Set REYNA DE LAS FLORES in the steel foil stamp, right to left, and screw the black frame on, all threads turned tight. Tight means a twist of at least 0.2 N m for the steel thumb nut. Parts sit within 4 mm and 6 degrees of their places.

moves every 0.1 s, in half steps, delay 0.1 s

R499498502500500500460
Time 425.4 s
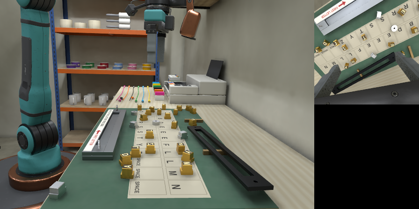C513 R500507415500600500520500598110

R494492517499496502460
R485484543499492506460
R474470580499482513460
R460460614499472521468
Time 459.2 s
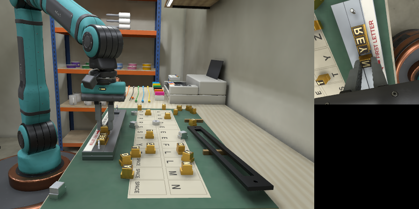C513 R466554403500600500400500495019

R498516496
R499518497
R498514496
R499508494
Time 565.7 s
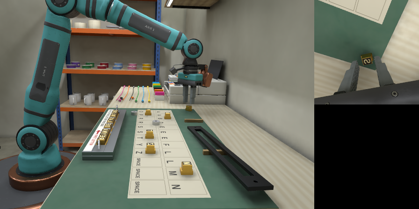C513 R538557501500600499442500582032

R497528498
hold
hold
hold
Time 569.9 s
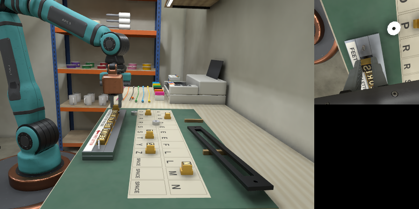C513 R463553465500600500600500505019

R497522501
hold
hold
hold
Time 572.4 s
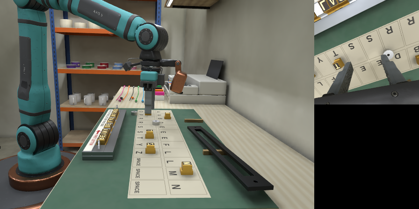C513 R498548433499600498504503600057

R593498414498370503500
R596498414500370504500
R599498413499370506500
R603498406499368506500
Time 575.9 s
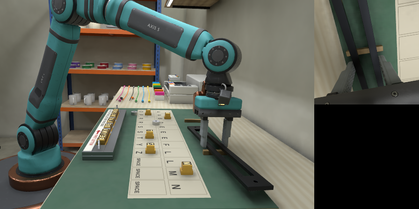C513 R540560393498600494401497488048

R499498502498500499490
R499484502498500499490
R499462502500500500490
R486438508
R464420520501500498500
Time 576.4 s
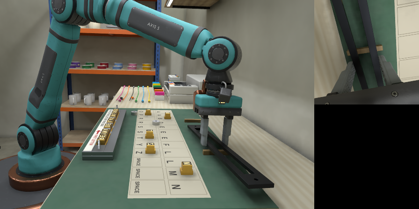C513 R540558393498600494401497488048

R435424533501502498500
R406444545
R387468552501504498500
R377486558
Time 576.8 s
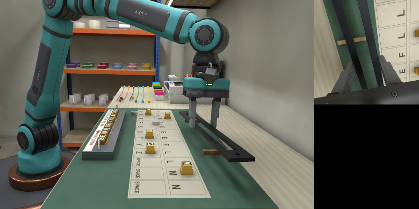C513 R531548398499600495401498488048

R375492561503504499500
R372496562
R372496562504504500500
R372496562503504499500
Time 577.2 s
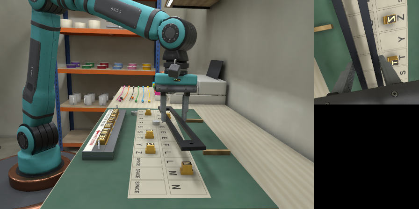C513 R509547409500600496400499490048

R372496562503504499500
R372496562503504499500
R375496561503504499500
R375496561503504499500
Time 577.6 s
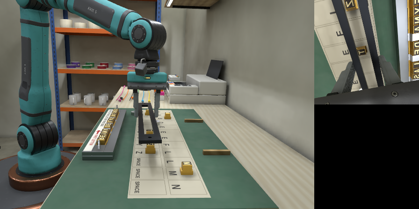C513 R492547417500600498400500492048

R377498558502504501500
R381500555502504501500
R397506549
R422514539
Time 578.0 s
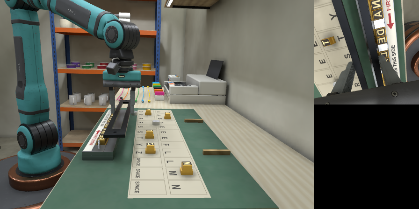C513 R473548426500600499400500495048

R449516525
R473512514502500501500
hold
hold
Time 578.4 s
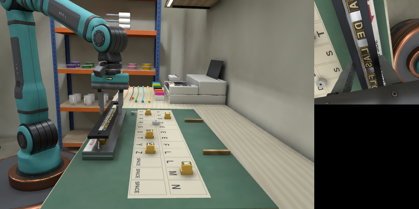C513 R465550430500600500400500495048

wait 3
R500496500
hold
hold
R498500499
R498502499
R498506499
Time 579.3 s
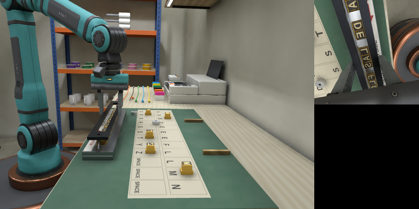C513 R465551430500600500400500495048

R498506499
R500508500
R499506502
R499504502
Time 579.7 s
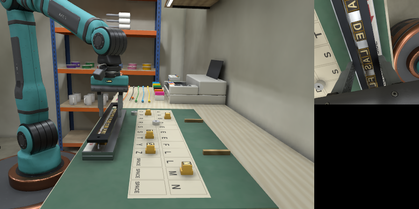C513 R465553430500600500400500495048

hold
hold
hold
R497504501
R497510501
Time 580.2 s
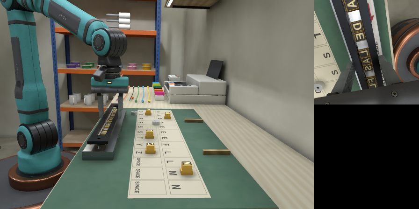C513 R465553430500600500400500495048

R497516501
R499518502
R499516502
R499512502
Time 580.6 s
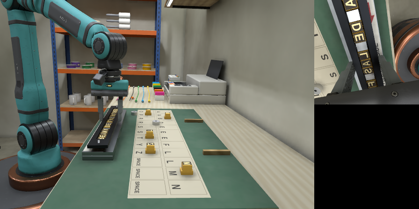C513 R465556430500600500400500495048

hold
hold
hold
R500498500498500499510
R500498500498500499508
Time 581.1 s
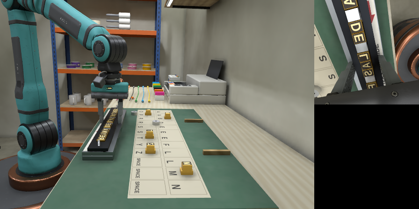C513 R465558430500600500400500495048

hold
hold
R497494501
R497472501
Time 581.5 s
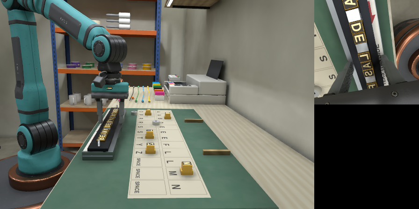C513 R465558430500600500400500495056

R499446509500494500500
R511440547500478500500
R525452593500458500500
R536472631500440500500
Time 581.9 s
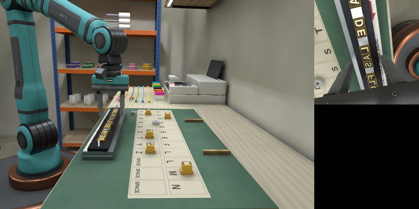C513 R466550435500600499401500486056

R541486650500426500500
R542494656502418501500
R543500658502416501500
R542506653503422499500
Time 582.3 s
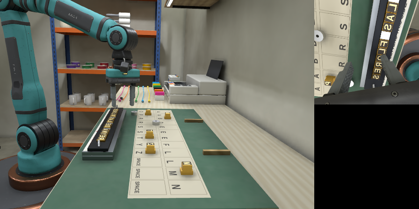C513 R473548458500600499415499448056

R537514641503432499500
R526526606503452499500
R517534567503468499500
R508530533
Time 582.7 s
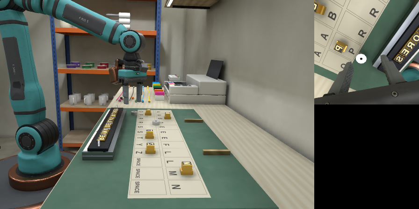C513 R478551475500600499433499425056

hold
R500506504500498500500
hold
hold
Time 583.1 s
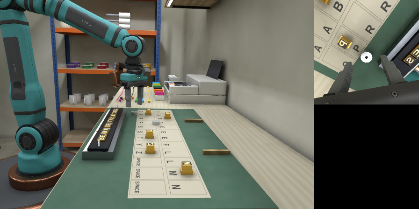C513 R479554478500600500437500422056

hold
R499498502500500500481
hold
hold
hold
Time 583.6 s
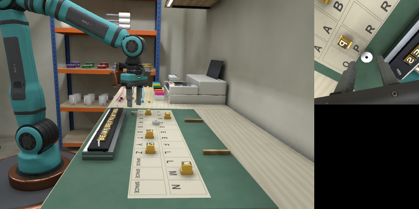C513 R479554478500600500437500422037

R498500499
R498514499
R498532499
R497542501
R497542501
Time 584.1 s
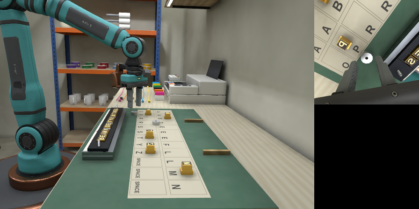C513 R479556478500600500437500422037

R497528501
hold
hold
hold
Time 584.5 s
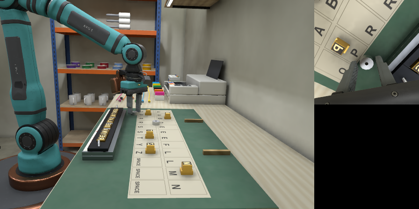C513 R479562478500600500437500422037

R500498500
hold
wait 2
R497498501500500500463
hold
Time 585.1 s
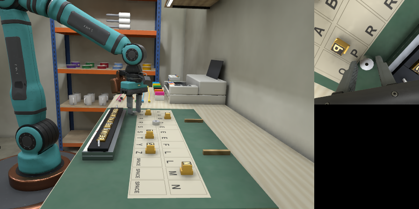C513 R479562478500600500437500422037

hold
hold
R500484500
R500462500
R488434497501494498500
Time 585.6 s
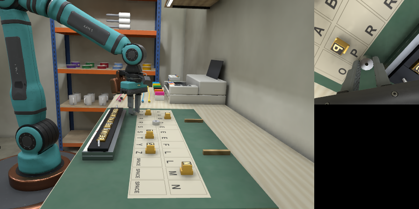C513 R479562478500600500437499422026

R467412489501482498500
R442416480501472498500
R416442472500466500500
R412478471499470502500
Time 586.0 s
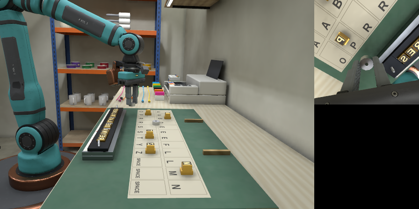C513 R474549476501600500445501417026

R426506475499478502500
R451516484
hold
hold
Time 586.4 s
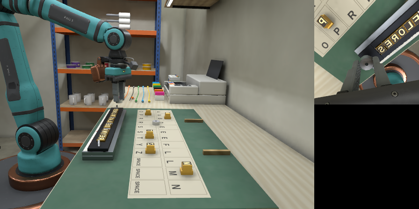C513 R463549473500600500455500411026

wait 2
R498498499
hold
R497502498
R497506501
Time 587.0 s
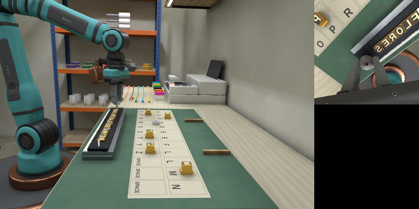C513 R462550472500600500455500411026

R497510501
R497512501
R498512499
R498512499
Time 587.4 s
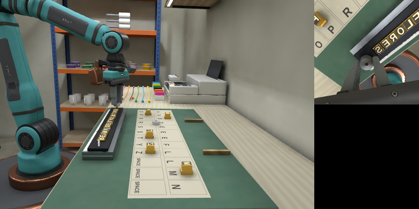C513 R462552472500600500455500411026

R498510499
R499508502
hold
hold
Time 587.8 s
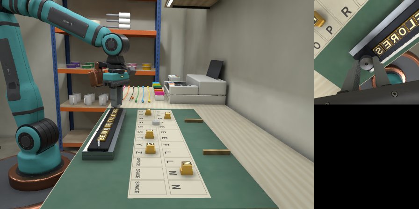C513 R462553472500600500455500411025

hold
R498502499500546500500
R498502499500592500500
R498500499500632500500
R498500499500648500500
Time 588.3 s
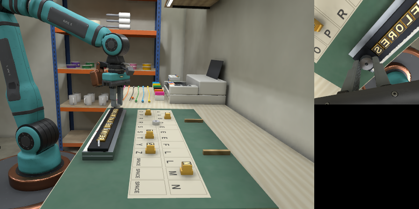C513 R462553472500600500433500426024

R498500499498654499500
R498500499498656499500
R497500501498656499500
R497500501500656500500
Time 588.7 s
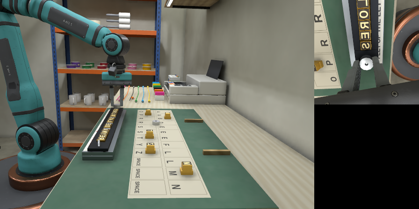C513 R462553472500600500400500498024

R497500501500656500500
R497500501501656498500
R497500501500656500500
R496500500500656500500
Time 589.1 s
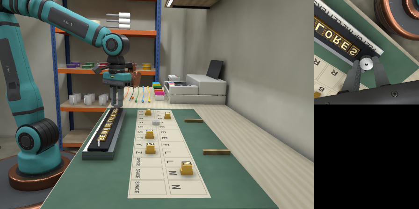C513 R463553472500600500432500573024

R496500500500656500500
R496500500500656500500
R496500500500656500500
R497500501500656500500
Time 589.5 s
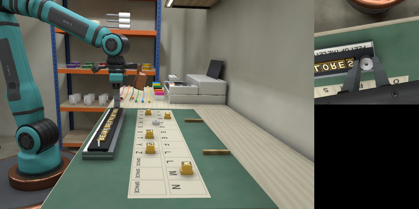C513 R463553472500600500498500600024

R497500501500656500500
R497500501499656502500
R497500501500656500500
R496500502500656500500
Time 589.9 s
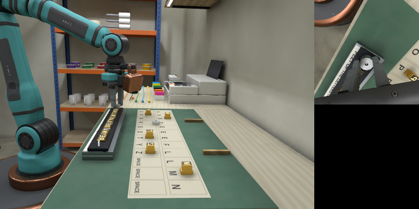C513 R463553472501600500573500568024

R496500502500656500500
R496500502500656500500
R497500501502656501500
R497498501502656501500
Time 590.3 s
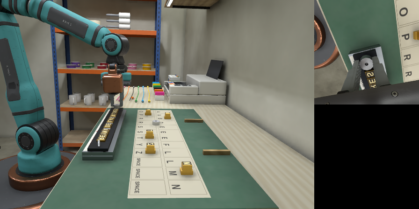C513 R462553472501600499600499492024

R497498501502656501500
R497498501500656500500
R499498502500654500500
R499498502500646500500
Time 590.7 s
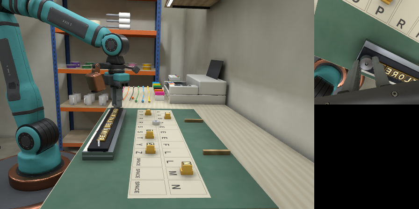C513 R462554472500600500560500420024

R499498502500608500500
hold
hold
R497498501501508498500
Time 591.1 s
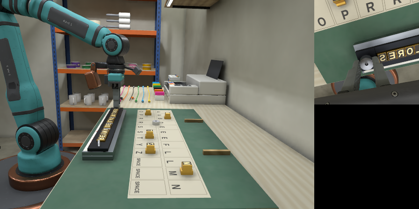C513 R462554472500600499499499400024

hold
hold
R497498501500500500510
hold
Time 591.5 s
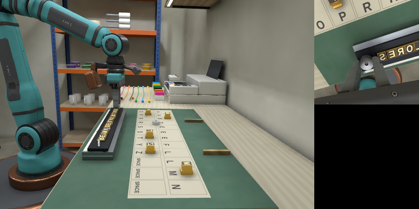C513 R462554472500600500496500400024

hold
hold
R500498500500492500500
R500498500500456500500
R500498500500412500500
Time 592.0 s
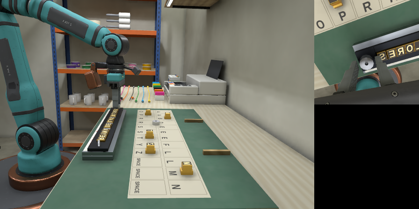C513 R462554472500600500496500400034

R499498502500376500500
R497498501500360500500
R497498501500354500500
R497498501500352500500
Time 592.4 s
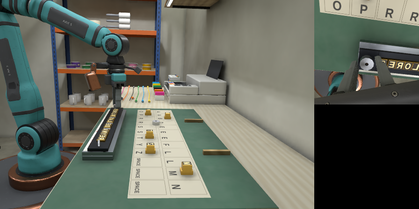C513 R462554472500600500549500413034

R500498500500352500500
R500498500500352500500
R500498500500352500500
R497498501500352500500
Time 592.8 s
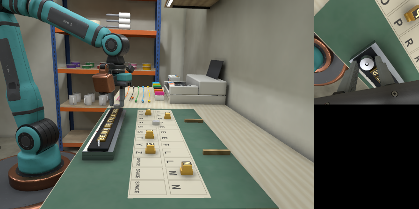C513 R462554472500600500599500484034

R497498501500352500500
R497498501500350500500
R497498501501350498500
R498498499501352498500
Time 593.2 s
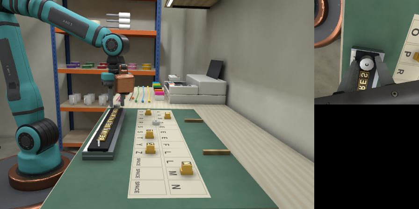C513 R462554472499600500580501560034

R498498499501352498500
R500498500500352500500
R499498502500352500500
R499498502500352500500
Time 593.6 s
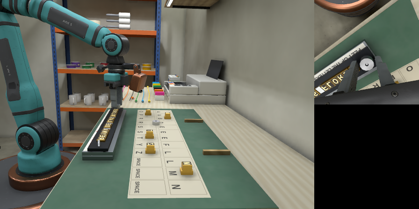C513 R462554472500600500522500598034

R497498501500352500500
R498498499500352500500
R498498499500352500500
R498498499500350500500
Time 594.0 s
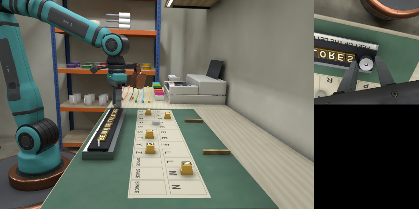C513 R462554472500600500437500578034

R497498501500350500500
R497498501500350500500
R499498502500352500500
R500498500500352500500
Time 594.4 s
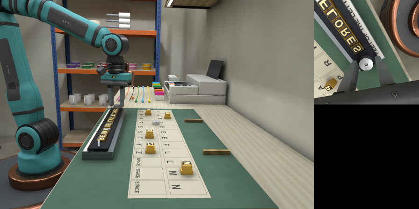C513 R462554472500600500400500508034

R500498500499354502500
R498498499499384502500
R497498501499428502500
hold
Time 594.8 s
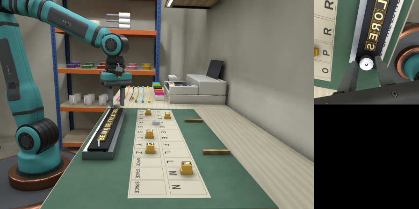C513 R462554472500600500421500439034

hold
R500498500500496500500
hold
hold
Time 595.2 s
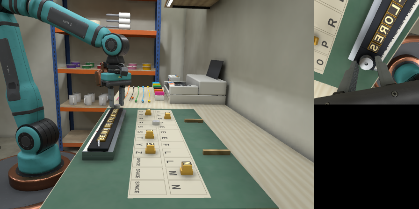C513 R462553472500600499426500433034

hold
R497498501500502500482
hold
hold
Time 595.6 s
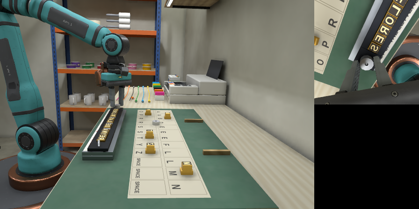C513 R462553472500600500426500432025

hold
hold
R497500501500532500500
R497500501500576500500
R497500501500616500500
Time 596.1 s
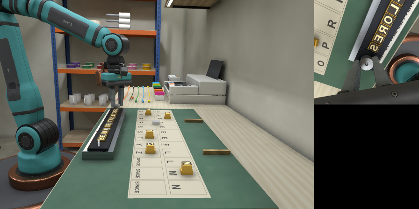C513 R462554472500600499422500438024

R497500501501638498500
R497500501501646498500
R497500501501648498500
R497500501500648500500
